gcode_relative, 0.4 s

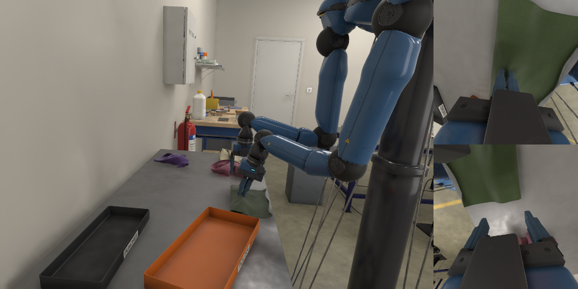R 374 -238 72, 0 0 -100, 100 -3 0, 80. L 377 -89 38, 29 -1 -96, -96 2 -29, 8. Base. Camera 442 892 469, 4 -97 -24, -100 -6 5

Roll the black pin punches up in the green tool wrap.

T2 G91 G1 X10.7 Y-0.1 Z1.3 A0.4 B2.5 C-0.1 S9.1
